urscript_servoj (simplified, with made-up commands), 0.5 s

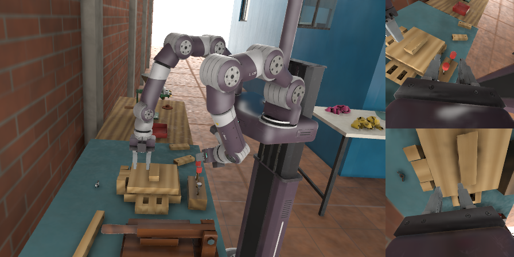R joints -18 55 23 80 0 21 -57, 466 -58 128, 0 0 -100, -96 27 0, 39. L joints 15 55 33 124 -81 -59 143, 245 44 201, 6 -86 -51, -100 -8 1, 44. Torso joints 878. Base. Camera 687 936 683, -37 -86 -35, -93 35 10
right: servoj([-0.3115, 0.9650, 0.3957, 1.4039, 0.0043, 0.3735, -0.9882])
right: rq_move(150)
left: servoj([0.2676, 0.9600, 0.5745, 2.1681, -1.4128, -1.0220, 2.4936])
left: rq_move(136)
set_torso([0.878])
set_base([0.000, 0.000, 0.0000])

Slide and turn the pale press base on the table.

right: servoj([-0.4962, 1.0882, 0.3662, 1.2795, 0.0027, 0.4039, -0.8023])
set_base([0.000, 0.000, 0.0001])
